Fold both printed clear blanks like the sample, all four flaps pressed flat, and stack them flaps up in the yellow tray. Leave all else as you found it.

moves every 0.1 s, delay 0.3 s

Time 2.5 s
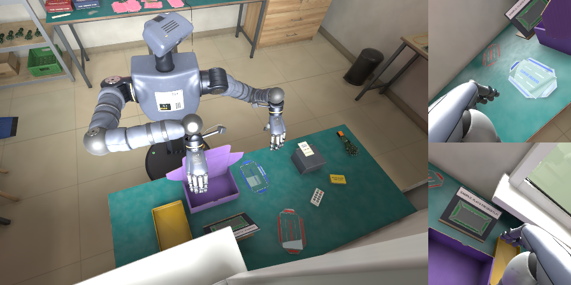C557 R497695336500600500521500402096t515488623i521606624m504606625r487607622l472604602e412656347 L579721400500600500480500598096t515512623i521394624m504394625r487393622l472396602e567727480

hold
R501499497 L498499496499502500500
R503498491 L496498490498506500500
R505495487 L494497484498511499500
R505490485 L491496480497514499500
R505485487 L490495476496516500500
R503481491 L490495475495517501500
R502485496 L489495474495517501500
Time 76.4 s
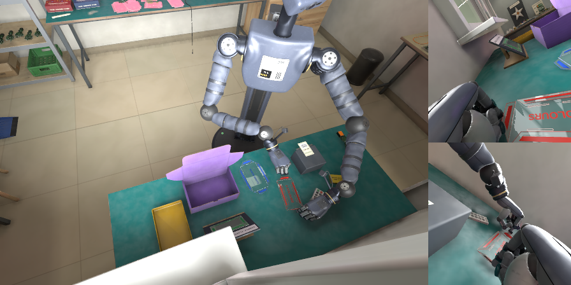C557 R598742366528591469542459419000t521544580i518546624m506544574r490541566l478539560e503718437 L611749319462592493575535557000t522456580i517453624m506456574r490460566l478461560e675692404

R501504491
R501503489e502495493
R501502489e502495493 Li499495501
R501501491e501496495
R501499494i499503501
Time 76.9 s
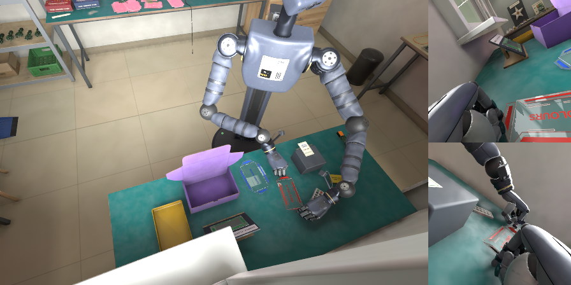C557 R598748366528591469544459420000t521544580i518546624m506544574r490541566l478539560e503719438 L611749319462592493575535557000t521456581i517454624m506456574r490460566l478461560e675692404

R501497495
R501496494i499503501
R501496493500500501500i500501500
R502497492501500503500 Li499494502
R501498492501500505500i500499500
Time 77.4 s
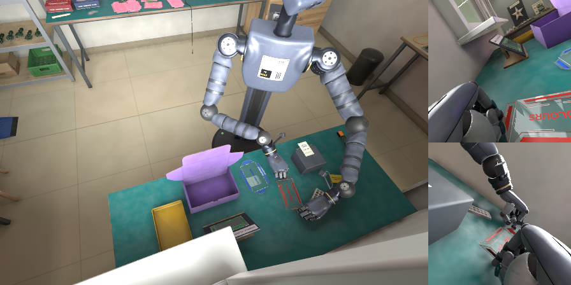C557 R598748363528591470544460420000t521544580i517548624m506544574r490541566l478539560e503717436 L611749319462592493575535557000t521457581i518454624m506456574r490460566l478461560e675692404

R500500493502500506500i500502501
R500503494502499505500 Li499494502
R501505495501499503500i500499500
R500507496
R500507498
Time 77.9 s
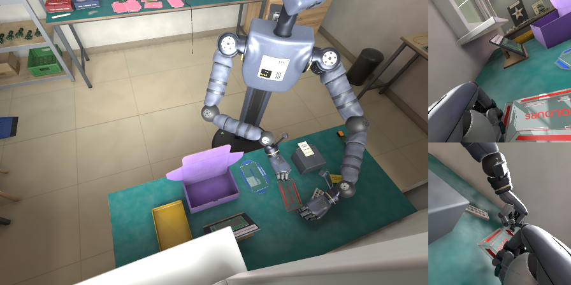C557 R599746360522593471546464419000t521544580i517548625m506544574r490541566l478539560e505714431 L611749319462592493574535557000t522456581i517453624m506456574r490460566l478461560e675692404

R500508498 Li498494502
R500509498
R500509498 Li498493502
R500512498
R500513498i500501500 L500509499
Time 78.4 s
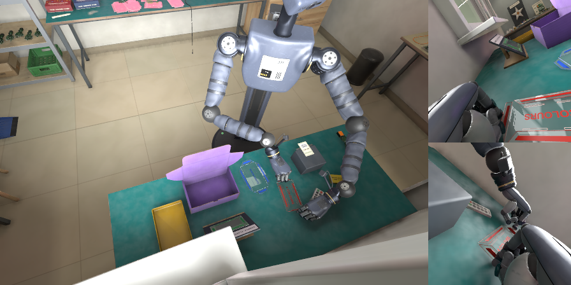C557 R599748359520594471548465419000t521544580i517547624m506544574r490541566l478539560e506714431 L611749319462592493575535557000t522456580i517453624m506456574r490460566l478461560e675692404

R500513498502501501500i500502501 L500504499
Ri500501500 L499499498
Ri500501500 L499493498
L500485496503500496500e504483492
Ri499502501 L501481494505500491500i500502499e502472486
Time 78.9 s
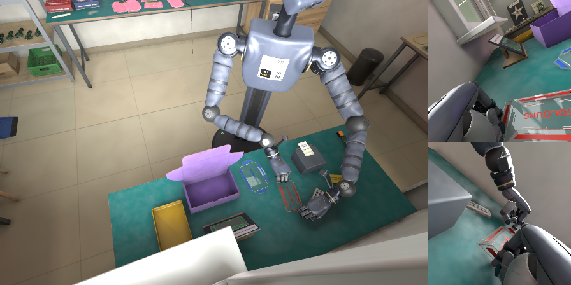C557 R599748359521593470547464420000t521544580i518546624m506544574r490541566l478539560e506714431 L611749319463593493575535557000t522456580i517449625m506456574r490460566l478461560e676691404

Ri499504502 L500485491506500487500i500503499
L499494490508500485500
Ri499503501 L499500490508500484500i500503499
Ri499506502 L499503489508499484500i501504499
L500510490507499487500
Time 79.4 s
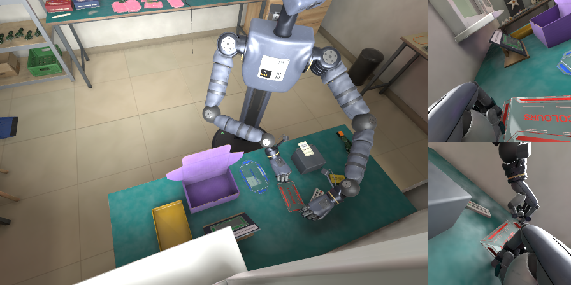C557 R599748358521593471547464419000t521544580i518545623m506544574r490541566l478539560e507714431 L611742318474596499578522558000t522456580i517448626m506456574r490460566l478461560e676682399

L500516492506500490500
Ri499507502 L500514495503500493500
L500507497501500497500
Ri498508502
Ri499507502
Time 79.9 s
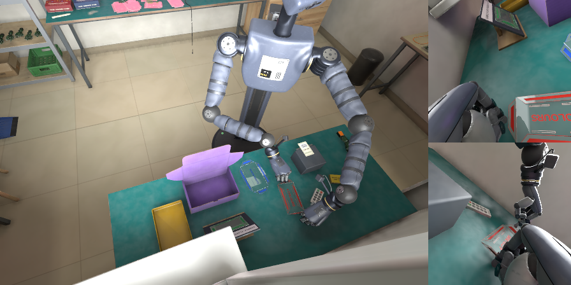C557 R599748359521593471547464419000t521544580i518546624m506544574r490541566l478539560e506714431 L612745314499599512580494560000t522456580i517452625m506456574r490460566l478461560e663676390

Ri499508502
L503502492500499500500
L506502486500497500500
Ri498509502 L504505488
L502509495
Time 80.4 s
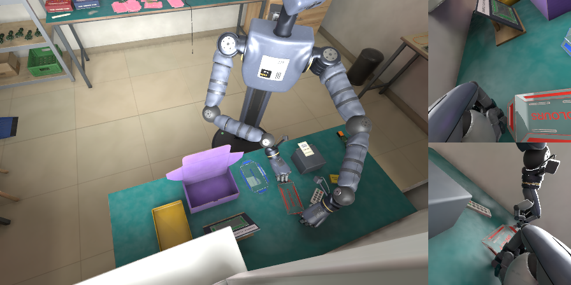C557 R599748359521593471547464419000t521544580i518545624m506544574r490541566l478539560e506714431 L612746314501599513579491560000t522456580i518452624m506456574r490460566l478461560e661676390

L500508502
L500504505
Ri498510503 L500502507
L499502509
Ri498510503 L499500507
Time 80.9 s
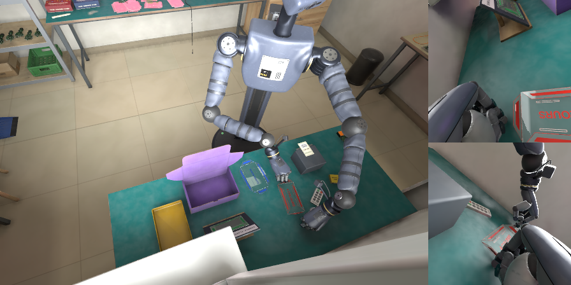C557 R599748359521593471547464419000t521544580i518545624m506544574r490541566l478539560e506714431 L613748311501599513578491562000t522456580i518452624m506456574r490460566l478461560e658677389

Ri498511503 L499498503
L500495501
Ri498512503 L500494502
L501494503500500502500
L501496503498499505500e514495504
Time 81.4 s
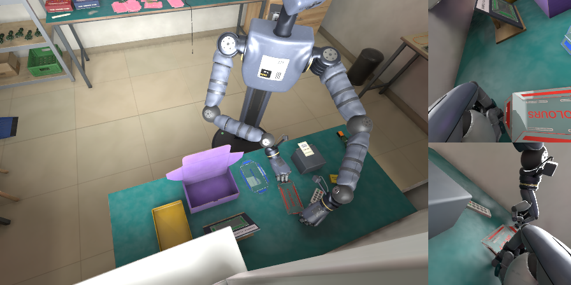C557 R599748359521593471547464419000t521544580i517546624m506544574r490541566l478539560e506714431 L612747315501599512578491562000t522456580i518452624m506456574r490460566l478461560e664677391

L501499506496498509500e522501511
Ri498511503 L502502510493498513500
L503506510492498515500
L504508506492498515500
L504510502492498515500i499500500
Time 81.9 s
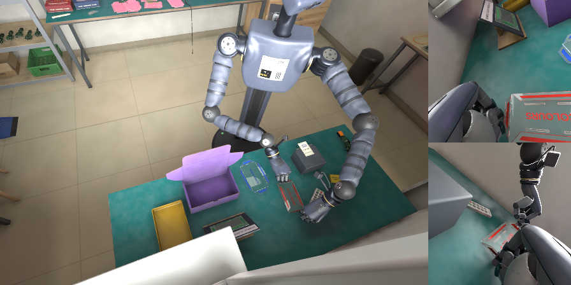C557 R599748359521593471547464419000t521544580i517548625m506544574r490541566l478539560e506714431 L612744318494599509577499563000t522456580i518452625m506456574r490460566l478461560e671675393

Ri498510502 L504511499491498515500
Ri498509502 L504510497494498511500
L503508497
Ri498509502 L500508498i500501500
L499509499
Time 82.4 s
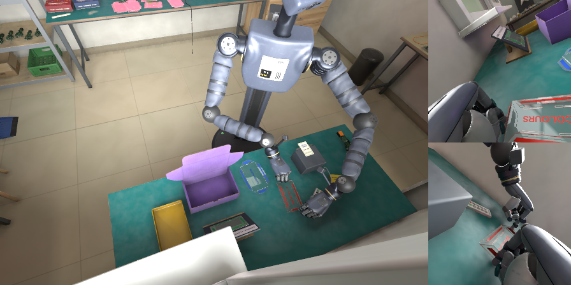C557 R599748359521593471547464419000t521544580i517549625m506544574r490541566l478539560e506714431 L612746321467594492571530564000t522456580i517452625m506456574r490460566l478461560e681686405

L500510499
L501512500
R499508498 L501513500
R499503497
R500497496
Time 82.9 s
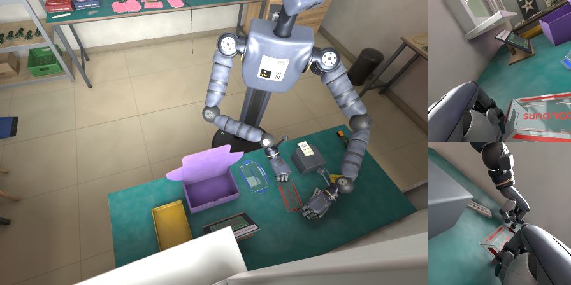C557 R599749359521593471547464419000t521544580i517549625m506544574r490541566l478539560e506714431 L612748320463592489569535564000t522456580i517452625m506456574r490460566l478461560e680690406

R500492497i499506501 Li500501500
R499485501500499498500e492494497
R497482506499498494500i499505501e486496502
R497496507499498493500
R498515506499499494500i500499500 Li500499500
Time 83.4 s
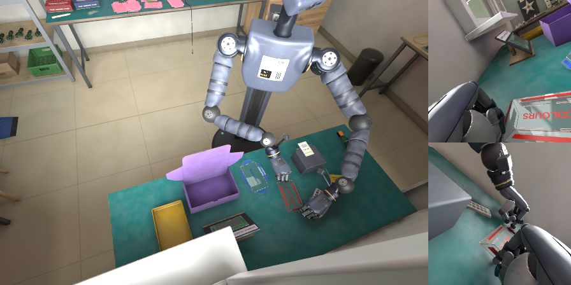C557 R599747359520594472547466419000t521544580i517551625m506544574r490541566l478539560e506714430 L612749320462592489568535564000t522456580i517453624m506456574r490460566l478461560e680690406

R499517503i501497499
Ri501497499
R500502498 Li499498501
Ri500499500
hold
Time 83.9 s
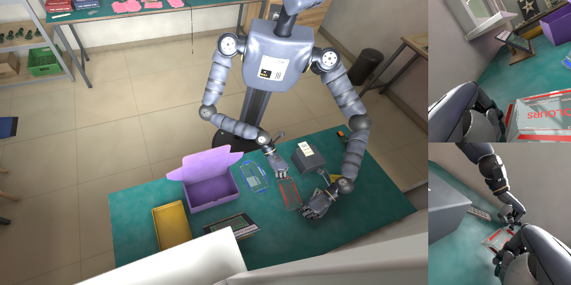C557 R598747363529591470546460421000t521544580i517550625m506544574r490541566l478539560e502716435 L612749320463592489568535564000t522456580i518453624m506456574r490460566l478461560e679690406

hold
hold
hold
R502491485499499499500 L501508500
R504482470 L501502500
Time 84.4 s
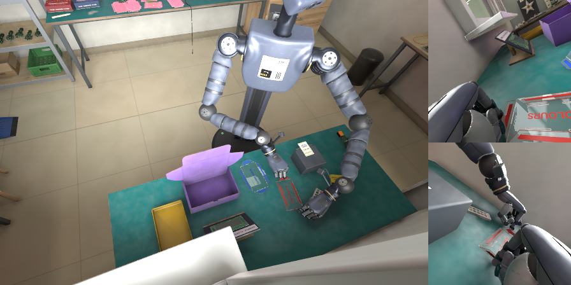C557 R598747363529591470546460421000t521544580i517548625m506544574r490541566l478539560e502716435 L612749320462592489568535564000t522456581i517453624m506456574r490460566l478461560e679690406

R506487457498499499500 L500491499
R507498453498499498500 L501480502
R505509461498499498500 L503479515500498500500e522480507
R503516474498499499500 L504487530500496500500
R502517488 L505496541500494500500i500501500
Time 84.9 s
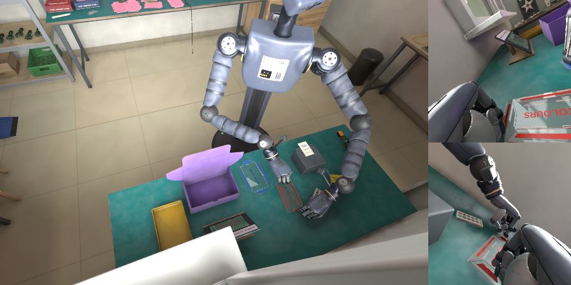C557 R599742352531590469546458422000t521544580i518547624m506544574r490541566l478539560e505711428 L612748320463593490569534564000t522456580i517452625m506456574r490460566l478461560e681689406

R501512497 L506500543500494500500i500501500
R500509500 L505505538500495500500i500499500
R500507500 L503509528500496500500i500499500
R499510500 L500513515
R499513500 L500516504i500498501
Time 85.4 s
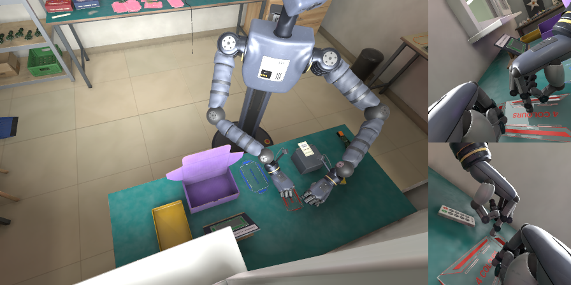C557 R601748339532589468547455424000t521544580i517547624m506544574r490541566l478539560e512708423 L615742335465593487564534569000t522456580i517453624m506456574r490460566l478461560e695678415

R499513500 L500514500i500498501
L500510498
L500508498
L501509498
L501512499501500500500i499499500
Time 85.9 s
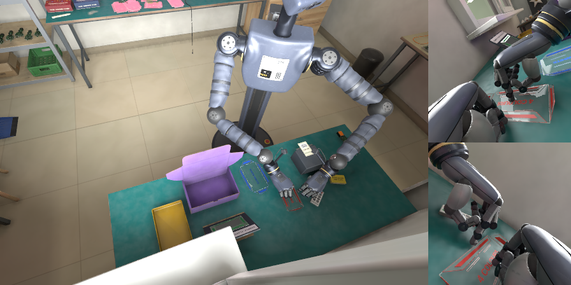C557 R601749339534588466546453424000t521544580i517548625m506544574r490541566l478539560e512709424 L616748343465593486561534571000t522456581i518453624m506456574r490460566l478461560e698677417

R500513499i500499500 L501515499i499498501
hold
Ri500498499
hold
hold
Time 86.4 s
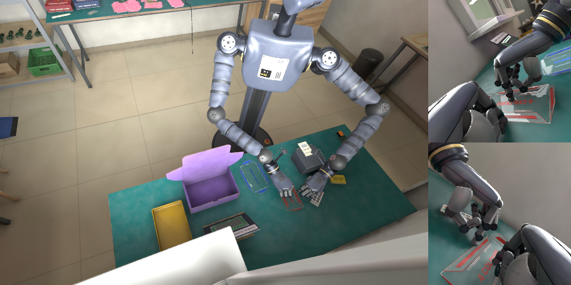C557 R601749340533588466546453425000t521544580i517549625m506544574r490541566l478539560e512709424 L615748343464592484561536571000t522456580i518454624m506456574r490460566l478461560e697680418

Ri499500500 L502510499i499496501
L502505499
L502499499i499496501e501488495
Ri500499500 L501493497502500499500i499495502e501484493
L498485486504501496500i499496501e495481485
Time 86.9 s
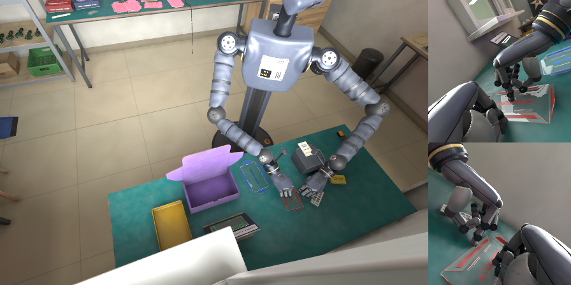C557 R601749340533588466546453425000t521544580i517548625m506544574r490541566l478539560e513709424 L616748343464592485561535571000t522456581i517454624m506456574r490460566l478461560e697679418

L497482475507502491500i500498501
L496487465509503488500i500500501
L496495461510504486500
Ri500498499 L495500460510504485500
L495503461510503486500
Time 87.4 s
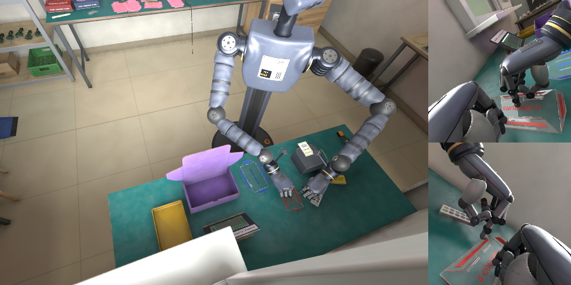C557 R601749339533588466546453425000t521544580i517548625m506544574r490541566l478539560e512709424 L615743339470595491564527572000t522456581i517452624m506456574r490460566l478461560e695671412

L496509467509502488500i500499500
Ri500499500 L497514476507502491500
Ri499500500 L497511491503501495500
Ri500499500 L497505504i500498501
Ri500498499 L499499509498499501500
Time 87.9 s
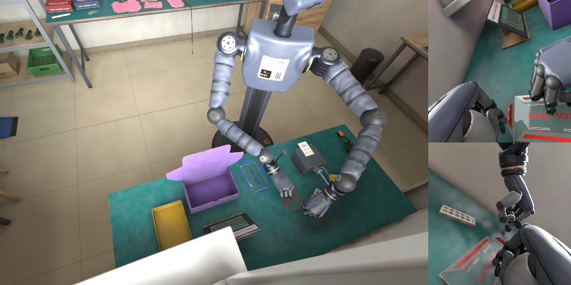C557 R601748339534588466546453425000t521544580i517548625m506544574r490541566l478539560e512709424 L613743320495599510572497570000t522456580i518453624m506456574r490460566l478461560e675671395

L500497509497499504500e517496509
L500499510494499509500i499499500e523500514
Ri500499500 L500502511491498513500e527506519
L502506510491498515500
L503508506491498515500
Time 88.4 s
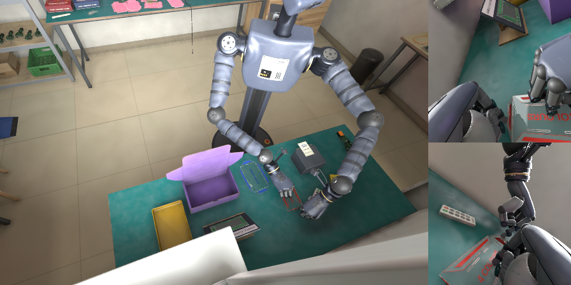C557 R601748339534588466546453425000t521544580i517548625m506544574r490541566l478539560e512709424 L612744321497599510572495570000t522456580i518452625m506456574r490460566l478461560e674671394

Ri500497499 L503510502490498515500
L504511499490498513500
L504510499494498508500
L503508498i499497501
L500508498500500501500
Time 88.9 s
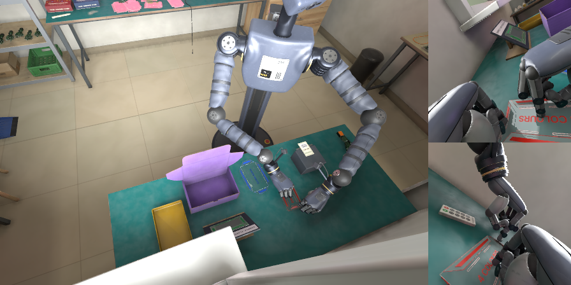C557 R601749339534588466546453425000t521544580i517548625m506544574r490541566l478539560e512709424 L612746325471596492567525570000t521456581i518454624m506456574r490460566l478461560e685679405

L500509499i499496501
L500512499
R499512499 L500515499
R499508499
R500503499e497497497 Li499495502
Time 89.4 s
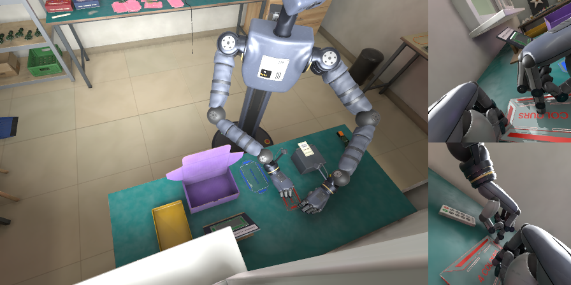C557 R601749339534588466546453425000t521544580i517548625m506544574r490541566l478539560e512709424 L612748325464592486563535569000t521456581i518454624m506456574r490460566l478461560e686686409

R500497498e496495496 Li499494502
R499491500i501496498e494495497
R496485512501499501500i500499500e484497501
R492483526502498501500i500502501 Li499493502
R488490538503497501500i500501501
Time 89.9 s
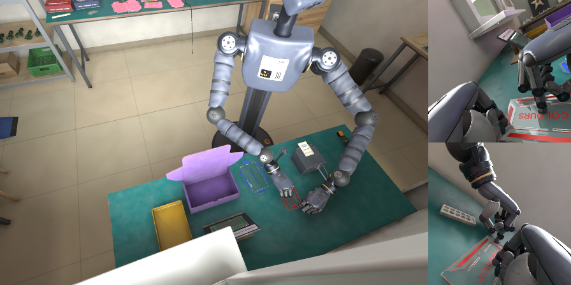C557 R601748340533589467546455424000t521544580i517547624m506544574r490541566l478539560e512708423 L612748324464592486563536569000t521457581i518455623m506456574r490460566l478461560e686687409

R487500544503496502500i500501500
R489513538503496502500 Li498492502
R493520525
R497516511
Ri499503501 Li498491502
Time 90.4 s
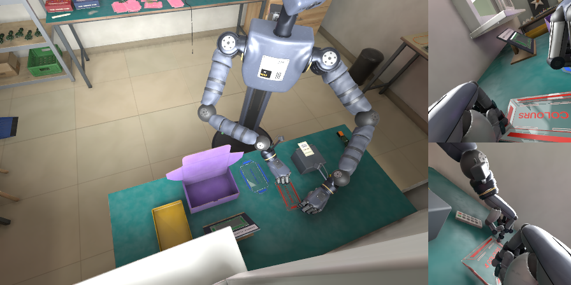C557 R596741356532590471550458425000t521544580i518546624m506544574r490541566l478539560e499710429 L612748325464592486563536569000t521457581i518455623m506456574r490460566l478461560e686687409

R500502497i499503501
Ri500499500
Ri500503501 Li498491503
Ri500501500 Li498490503
Ri500499500
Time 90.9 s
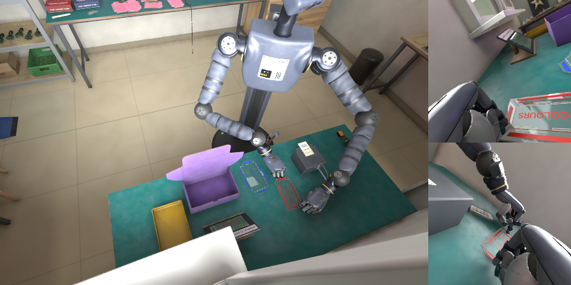C557 R594746364532591472552459425000t521544580i517549625m506544574r490541566l478539560e496713434 L612748325464592486563536569000t521457581i518455624m506456574r490460566l478461560e686687409

R499503497 Li498489503
hold
R500503497i500498500 Li498488503
Ri500499500
hold
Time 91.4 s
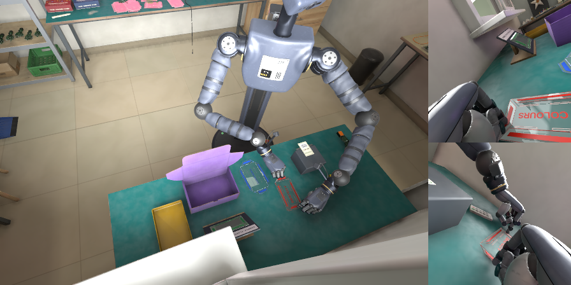C557 R594747363532591472552459425000t521544580i517549625m506544574r490541566l478539560e496713434 L612748325464592486563536569000t522456580i517454624m506456574r490460566l478461560e686687409

Li498488503
hold
R500502496 Li498487503
R501502494
R502501492501499501500
R502500492501499502500 Li497486503
